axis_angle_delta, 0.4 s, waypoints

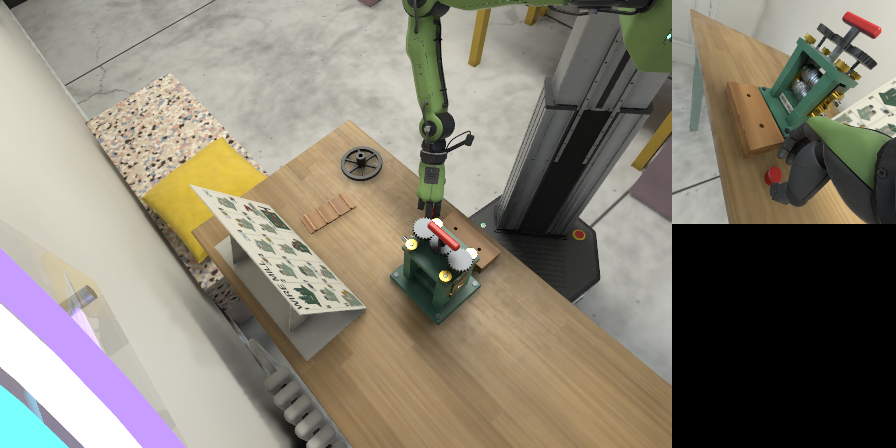R 257 -407 41, 0 0 -100, 100 -1 0, 35, tips 15 22 124, 24 72 125, 6 72 125, -10 41 66. Base. Camera 901 -428 1071, -47 -19 -86, -18 98 -11

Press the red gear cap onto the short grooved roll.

position: 0.0 0.1 -2.5; rotation: 0.01 -0.01 -1.00 14.7; gripper: 3.6; thumb: 0.0 -0.1 0.0; index: 0.0 0.0 0.0; middle: 0.0 0.0 0.0; ring: 0.0 0.0 0.0
base: 0.0 0.0 0.0
